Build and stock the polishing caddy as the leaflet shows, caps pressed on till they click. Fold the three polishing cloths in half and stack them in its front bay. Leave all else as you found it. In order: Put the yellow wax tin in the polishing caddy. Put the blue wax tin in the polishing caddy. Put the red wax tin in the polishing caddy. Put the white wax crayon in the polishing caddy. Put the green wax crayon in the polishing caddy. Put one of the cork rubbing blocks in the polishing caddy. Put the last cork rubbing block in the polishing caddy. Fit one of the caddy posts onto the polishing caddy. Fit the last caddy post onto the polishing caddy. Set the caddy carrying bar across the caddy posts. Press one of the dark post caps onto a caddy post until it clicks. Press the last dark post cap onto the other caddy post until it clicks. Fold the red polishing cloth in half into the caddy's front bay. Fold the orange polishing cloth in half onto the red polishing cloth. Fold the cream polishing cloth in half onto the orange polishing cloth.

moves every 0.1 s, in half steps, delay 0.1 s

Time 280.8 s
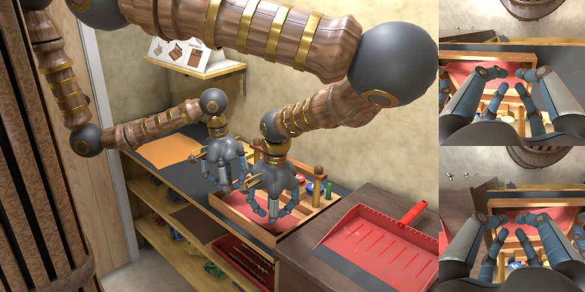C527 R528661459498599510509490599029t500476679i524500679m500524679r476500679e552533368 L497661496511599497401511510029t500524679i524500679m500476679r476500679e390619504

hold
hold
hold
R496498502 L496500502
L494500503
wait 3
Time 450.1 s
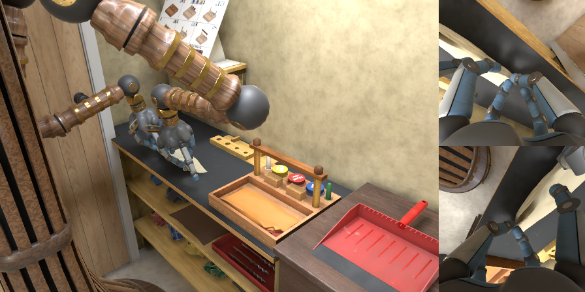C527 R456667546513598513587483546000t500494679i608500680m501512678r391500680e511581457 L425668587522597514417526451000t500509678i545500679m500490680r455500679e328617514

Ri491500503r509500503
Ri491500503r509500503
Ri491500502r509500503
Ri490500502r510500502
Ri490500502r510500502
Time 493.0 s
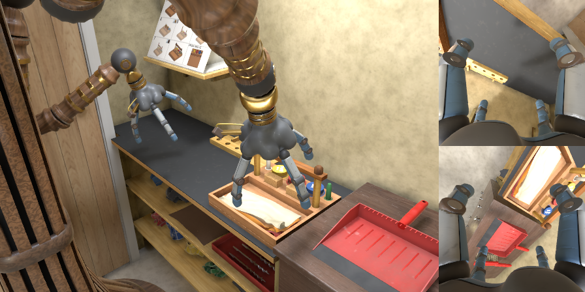C527 R526619438518596521584474547196t500391679i610500679m500610679r391500679e481492343 L440633563531592526415539464195t500610679i610500679m500390679r390500679e329618521

hold
hold
hold
hold
hold
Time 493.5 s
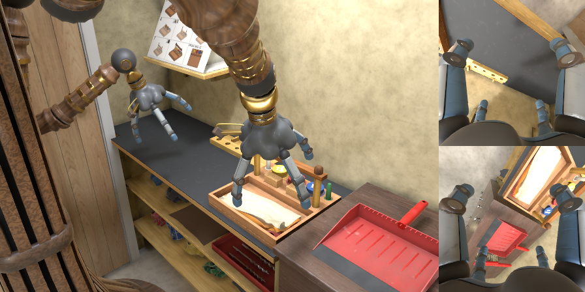C527 R526619438517596521584474547196t500391679i610500679m500610679r391500679e481492343 L440633563531592526415539464195t500610679i610500679m500390679r390500679e329618521

done
